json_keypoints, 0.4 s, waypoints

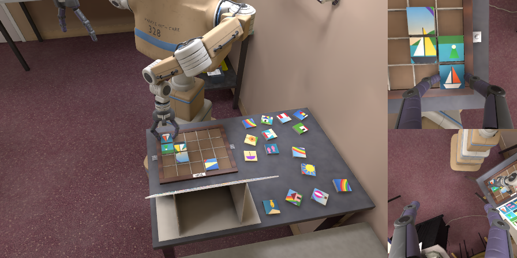R 352 -211 434, 0 0 -100, 0 100 0, 126, tips 0 -74 146, 0 74 147. L 352 112 28, 21 12 -97, 61 -79 3, 45, tips 0 31 146, 0 -31 147. Base. Camera 893 550 860, -58 -32 -75, -47 88 -1
{"right": {"points": [351.7, -211.5, 554.0, 351.5, -284.3, 433.9, 351.6, -138.2, 434.1], "thumb": [0.0, -74.4, 146.1], "index": [0.0, 73.6, 146.7]}, "left": {"points": [326.6, 98.0, 144.8, 371.6, 86.6, 29.5, 331.6, 138.0, 27.2], "thumb": [0.0, 30.7, 146.0], "index": [0.0, -31.1, 146.5]}, "base": [0.0, 0.0, 0.000]}

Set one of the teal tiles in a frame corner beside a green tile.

{"right": {"points": [351.6, -211.2, 554.0, 351.5, -284.1, 433.9, 351.6, -138.0, 434.1]}, "left": {"points": [325.9, 99.9, 152.2, 373.0, 85.9, 36.9, 328.8, 142.7, 34.5], "thumb": [0.0, 35.2, 146.2], "index": [0.0, -35.9, 147.0]}, "base": [-0.1, 0.2, 0.000]}
